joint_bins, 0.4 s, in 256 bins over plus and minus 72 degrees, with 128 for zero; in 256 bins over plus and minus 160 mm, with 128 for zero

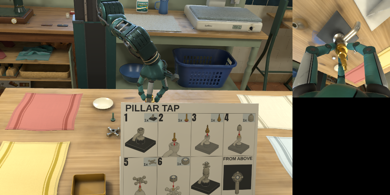R joints -14 38 59 36 -90 94, 577 178 150, 9 -6 -99, 18 -98 7, 35, tips 0 -26 152, 22 13 152, -23 13 152. Torso joints 818. Base. Camera 1394 -32 716, -81 19 -55, 19 98 7

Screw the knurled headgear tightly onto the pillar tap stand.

128 148 87 119 107 60 58 128 130 128 127 128 129 130 127 128 128 128 128 128
